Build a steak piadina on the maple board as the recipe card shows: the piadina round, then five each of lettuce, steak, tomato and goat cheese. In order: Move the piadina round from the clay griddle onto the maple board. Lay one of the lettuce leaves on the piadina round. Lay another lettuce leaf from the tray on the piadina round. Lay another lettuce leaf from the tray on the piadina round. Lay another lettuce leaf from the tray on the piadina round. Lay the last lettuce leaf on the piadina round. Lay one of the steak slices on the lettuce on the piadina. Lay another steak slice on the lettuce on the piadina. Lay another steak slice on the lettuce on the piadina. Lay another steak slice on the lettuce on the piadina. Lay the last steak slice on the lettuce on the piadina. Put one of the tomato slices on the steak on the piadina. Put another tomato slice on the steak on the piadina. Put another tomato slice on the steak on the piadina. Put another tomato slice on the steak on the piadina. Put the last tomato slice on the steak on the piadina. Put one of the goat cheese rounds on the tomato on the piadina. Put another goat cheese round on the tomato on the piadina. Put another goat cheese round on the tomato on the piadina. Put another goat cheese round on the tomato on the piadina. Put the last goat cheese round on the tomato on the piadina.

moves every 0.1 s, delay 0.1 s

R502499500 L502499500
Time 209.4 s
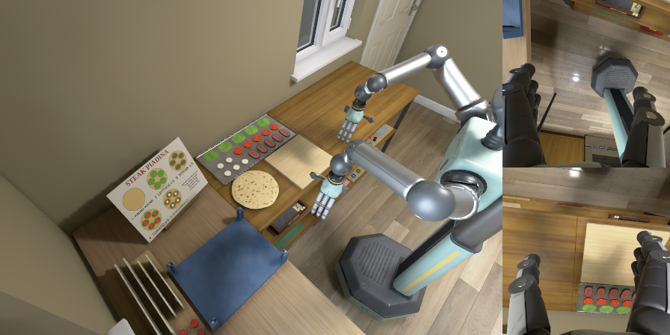C550 R629745515501600499440500420126t500425645i523574647m500574647r477574647e700651531 L580741407499600500559500580126t500576645i523426647m500426647r477426647e614645343

Ri500503499r500503499
Ri500511495r500511495
Ri500517491r500517491
Ri500521487r500521487
Ri500516489r500516489
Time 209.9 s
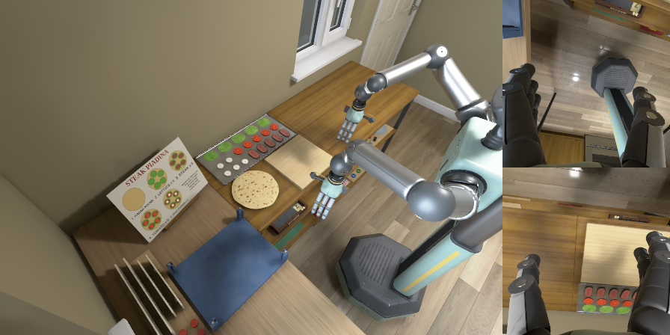C550 R629744515501600499440500420126t500425645i523586641m500574647r477586641e700651531 L580741407499600500559500580126t500576645i523426647m500426647r477426647e614645343

Ri500511492r500511492
Ri500507495r500507495
Ri500505496r500505496
hold
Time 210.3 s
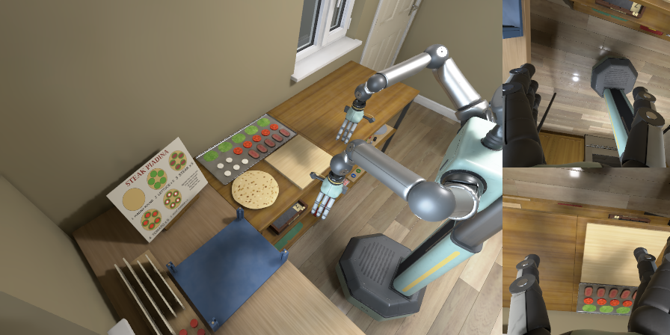C550 R629744515501600499440500420126t500424645i523602630m500574647r477602630e700651531 L580741407499600500559500580126t500576645i523426647m500426647r477426647e614645343

R501497500 L501496500
R501490500i500502498r500502498e498492499 L501489500e499490503
R502481500e499483500 L502481500e499482503
R502477500e499479500 L502477500e499478503
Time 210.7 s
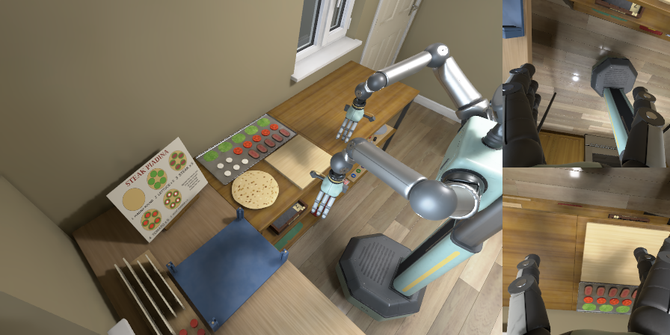C550 R629743515501600499440500420126t500424645i523600631m500574647r477600631e700649531 L579739407500600500559500580126t500576645i523426647m500426647r477426647e614643343

R503480500e498481500 L502479500e498480503
R502485501e497485500 L502484501e497483503
R501494501
L501499500
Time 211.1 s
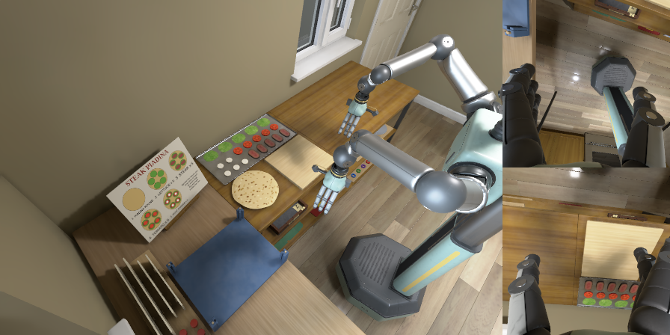C550 R629734515501600499440500420126t500424645i523601631m500574647r477601631e700640531 L580730407499600500559500580126t500576645i523426647m500426647r477426647e614635343

L501499500
hold
hold
hold
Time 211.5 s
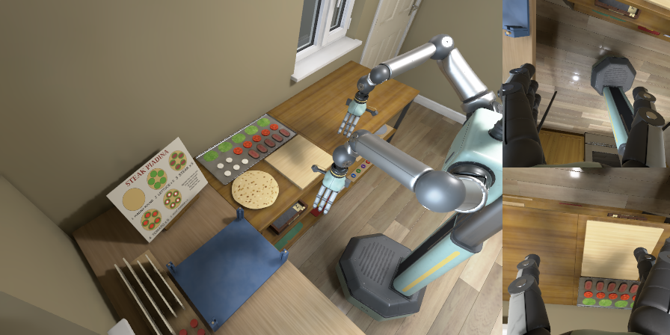C550 R629734515501600499440500420126t500424645i523601631m500574647r477601631e700640531 L580731407499600500559500580126t500576645i523426647m500426647r477426647e614634343

B504502503
B510506509
B516510515
B521513520
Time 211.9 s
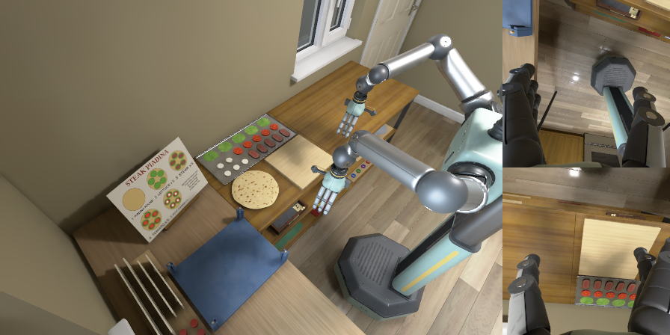C550 R625734514500600499442499419126t500424645i523601631m500574647r477601631e697640531 L578730405499600500558501581126t500576645i523426647m500426647r477426647e612634342

B527517525
B533521530
B538524534
B541526538
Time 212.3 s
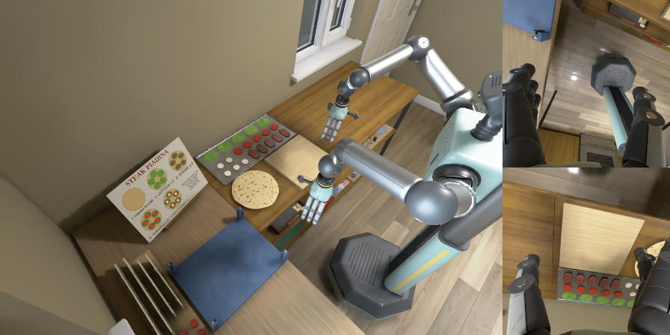C550 R602734506501600499448500414126t500424645i523601631m500574647r477601631e674640529 L563730394499600500551500586126t500576645i523426647m500426647r477426647e604634335

B545529542
B548531545
B551533547
B551534548
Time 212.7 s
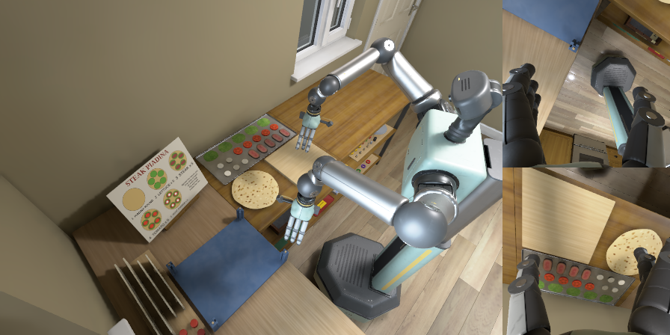C550 R566734490501600499460500408126t500424645i523601631m500574647r477601631e637640523 L543731374499600500539500592126t500576645i523426647m500426647r477426647e592634321

B553535549
B552534549
B552534549
B552534549
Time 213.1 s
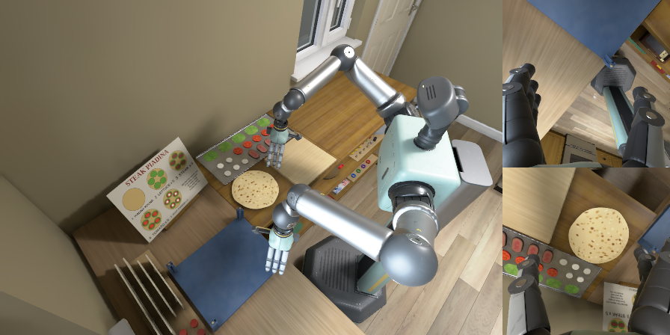C550 R529734466501600500475500403126t500424645i523601630m500574647r477601630e594640509 L523731347499600500525500597126t500576645i523426647m500426647r477426647e580634303

B550532546
B546530543
B544528541
B540526538
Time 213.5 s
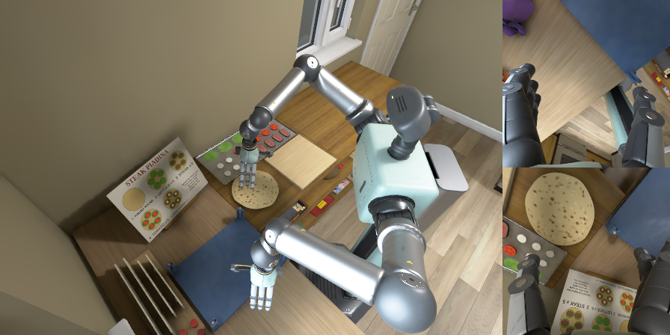C550 R497734438501600500488500401126t500424645i523601630m500574647r477601630e556640490 L509731320500600500511500599126t500576645i523426647m500426647r477426647e571634284

B535522533
B531520529
B526516524
B520512518
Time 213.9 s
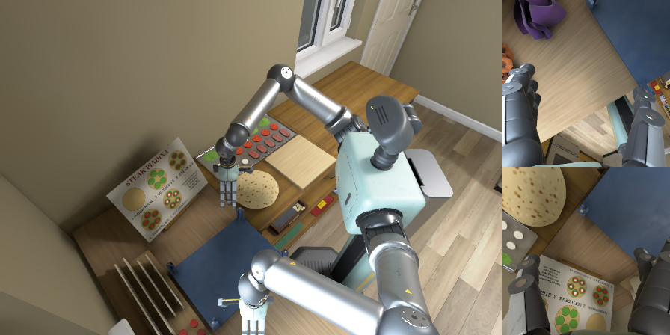C550 R480734419501600500497500400126t500424645i523601630m500574647r477601630e530640473 L502731302499600500502500600126t500576645i523426647m500426647r477426647e567634269

B514508512
B507504506
hold
hold
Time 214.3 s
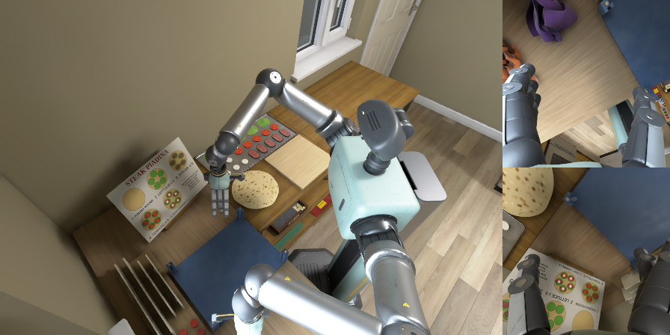C550 R472734409501600500501500400126t500424645i523601630m500574647r477601630e520640466 L499731293500600500498500600126t500576645i523426647m500426647r477426647e565634264

R502499501
hold
hold
hold
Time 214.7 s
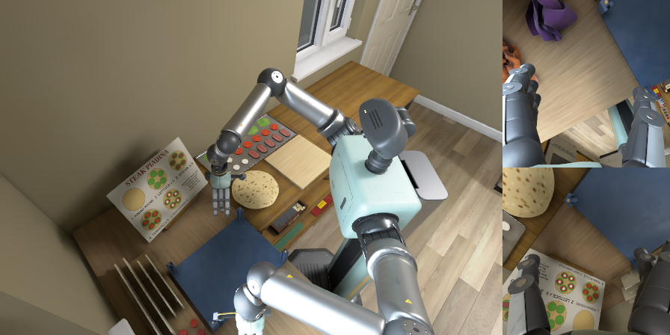C550 R473734410501600500501500400126t500424645i523601630m500574647r477601630e520640465 L499731294499600500498500600126t500576645i523426647m500426647r477426647e565634264

hold
hold
R505501505499501500500t500501500i500501499m500499500r500501499
R508504509498503500500t500505500m500495500
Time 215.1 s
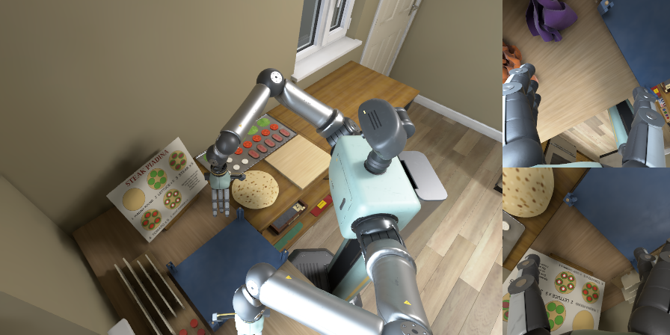C550 R473734410501600500501500400126t500425645i523601630m500574647r477602630e520640465 L499731294499600500498500600126t500576645i523426647m500426647r477426647e565634264

R511506514498504500500t500508500m500492500
R513508518497506500500t500510500m500490500
R517511521496507501500t500510500m500490500
R520513525496508501500t500509500m500490500
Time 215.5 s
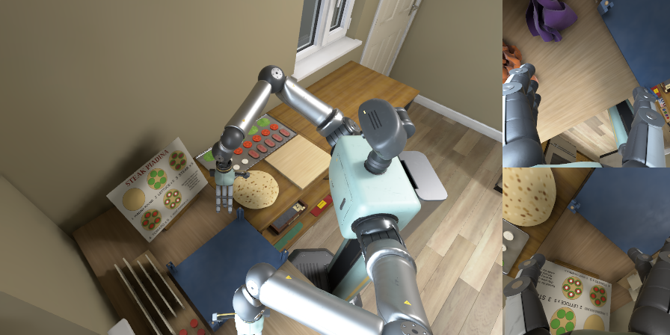C550 R478737416501600496493496400112t500434645i523601631m500563647r477601631e521642474 L499731294499600500498500600126t500576645i523426647m500426647r477426647e565634264

R523513528496509501500t500507499m500490499
R524514529495510500500t500506499m500489499
R524515529495510501500t500506500m500489500e520514539
R524516530495510501500t500507500m500489500e523515538
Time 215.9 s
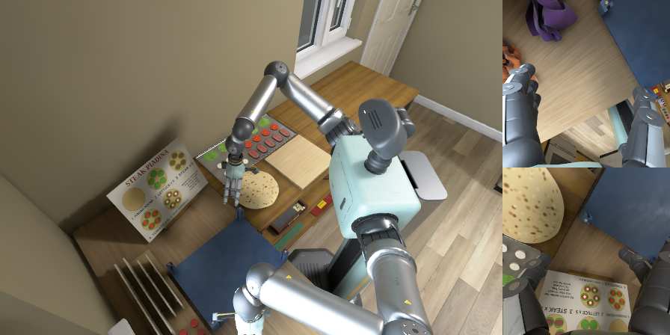C550 R487744427498599489479489403090t500442645i523601631m500551646r477601631e527648492 L499731294499600500498500600126t500576645i523426647m500426647r477426647e565634264

R524515530495510501500t500508500m500489500
R524515530496510501500t500509500m500489500
R524515530496510502500t500509499m500488500
R524515528495510502500t500509499m500488500
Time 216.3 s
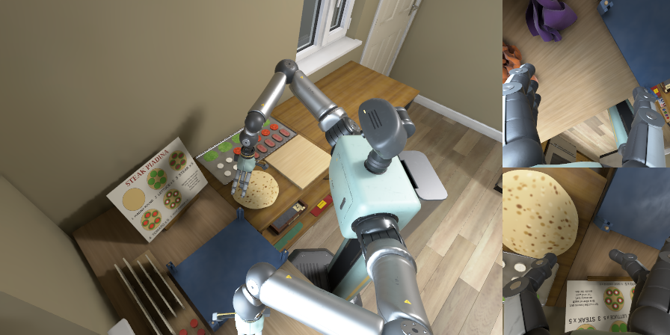C550 R497751440494598483465482408069t500450645i523601631m500538646r477601631e540656510 L499731294499600500498500600126t500576645i523426647m500426647r477426647e565634264

R525515528495510502500t500509500m500488500
R524515528496510502500t500509500m500490500e541533530
R525515529496510502500t500510500m500495500
R525515529497510503500t500511500m500497500
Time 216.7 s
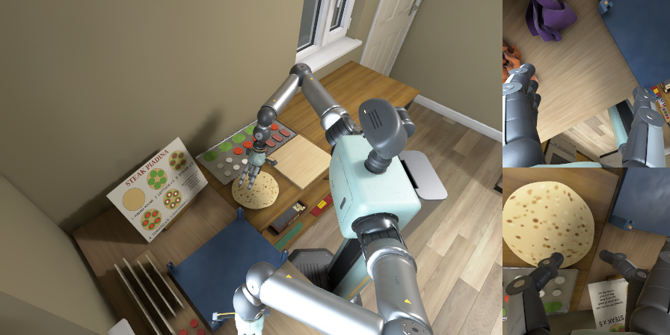C550 R508758452488597477452474416046t500460645i523601631m500524647r477601631e557669525 L499731294499600500498500600126t500576645i523426647m500426647r477426647e565634264

R525515529497510503500t500512500m500498500
R525516527496509503500t500512500
R525516527496510503500t500506499i500501499m500489497r500501499
R525516528497510503500t500501500i500502498m500499500r500502498
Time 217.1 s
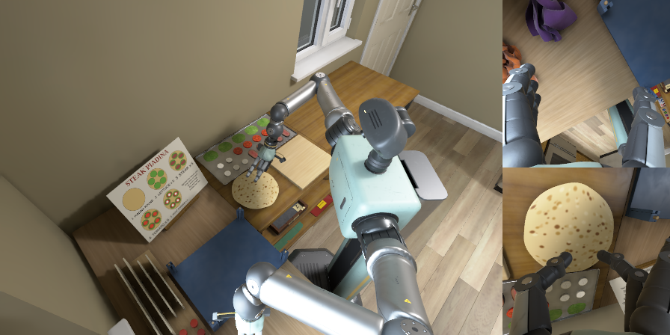C550 R518764465479594474441466426031t500473645i523601631m500522646r477601631e583686533 L499731294499600500498500600126t500576645i523426647m500426647r477426647e565634264

R525517528497510503500t500502500m500502501e562528493
R524518527497510503500t500503500i500503497r500503497e561523488
R522520525497509503500e557520484
R520523522497508503500m500501500e549519481
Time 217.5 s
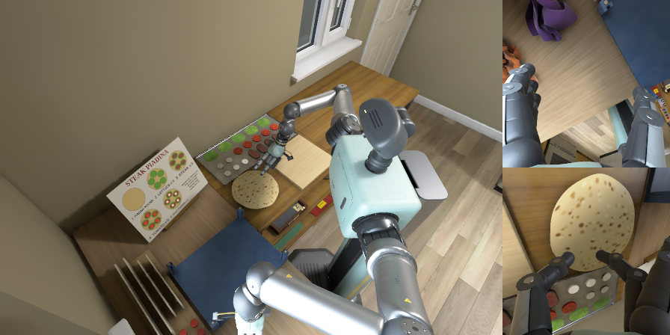C550 R528772477471592473433460438028t500475645i523600631m500521647r477600631e611699530 L499730294499600500498500600126t500576645i523426647m500426647r477426647e565634264

R516527518498507502500e536515483
R511529512499504502500e522509488
R506528506500502501500e510507494
R502525502e501506498
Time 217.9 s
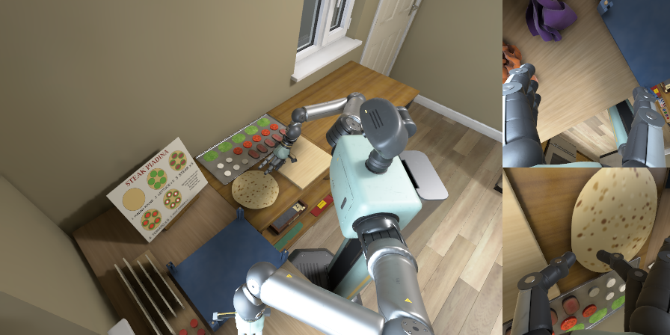C550 R534785484466590473429456445028t500476645i523600631m500522647r477600631e628706523 L499730294499600500498500600126t500576645i523426647m500426647r477426647e565634264

R500519500e498504500
R501513499
R502507499
hold
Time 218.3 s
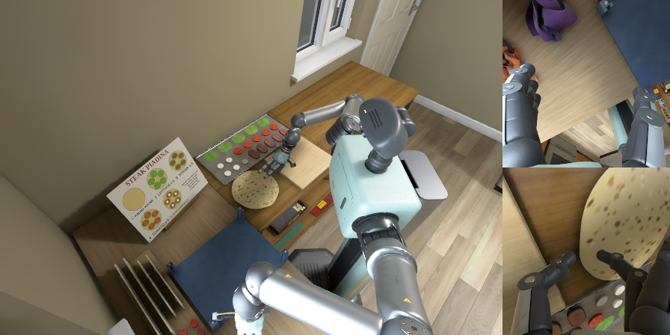C550 R534793484466590473429456445028t500476645i523600631m500522647r477600631e628708523 L499731294499600500498500600126t500576645i523426647m500426647r477426647e564634264

hold
hold
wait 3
R501498499
hold
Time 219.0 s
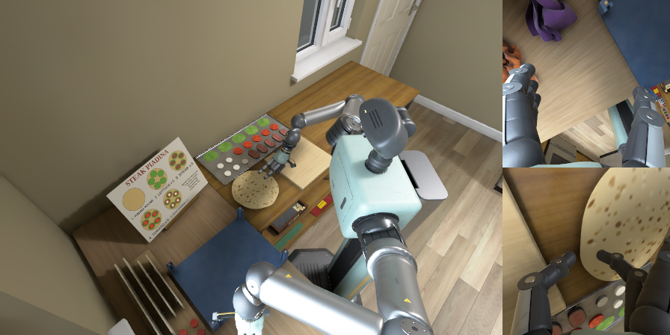C550 R534793484465590473429456445028t500476645i523600631m500522647r477600631e628708523 L499731294499600500498500600126t500576645i523426647m500426647r477426647e564634264

hold
hold
R498500502500497500500
R494500504500494500500
